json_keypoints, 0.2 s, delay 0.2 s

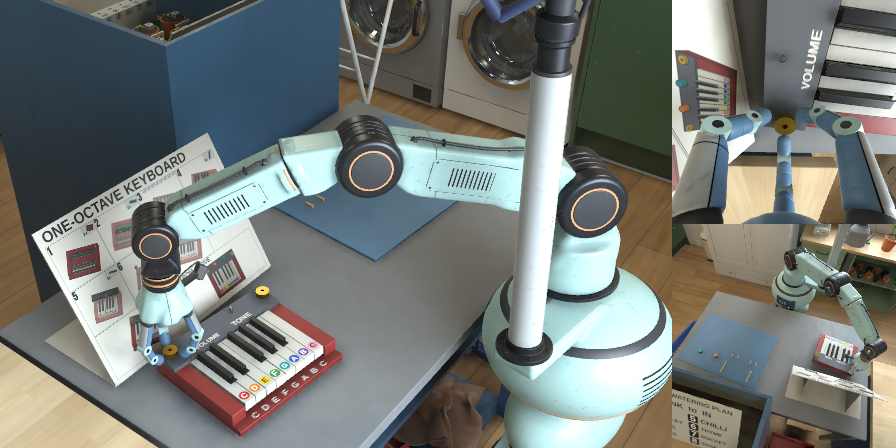R 406 563 66, 1 0 -100, -93 36 -1, 34, tips 0 -25 146, 22 12 147, -22 13 147. Base. Camera -574 1156 1140, 57 -58 -59, -71 -71 1
{"arm": {"points": [404.6, 561.9, 186.4, 431.3, 552.9, 66.6, 380.7, 572.2, 66.1], "thumb": [0.0, -25.2, 146.2], "index": [21.8, 12.3, 146.6], "middle": [-21.8, 12.6, 146.6]}, "base": [0.0, 0.0, 0.000]}

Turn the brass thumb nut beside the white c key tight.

{"arm": {"points": [405.3, 561.8, 186.1, 424.8, 574.6, 66.3, 387.2, 550.2, 65.9], "thumb": [0.0, -21.2, 146.2], "index": [17.8, 10.3, 146.6], "middle": [-17.8, 9.7, 146.6]}, "base": [0.0, -0.2, 0.000]}
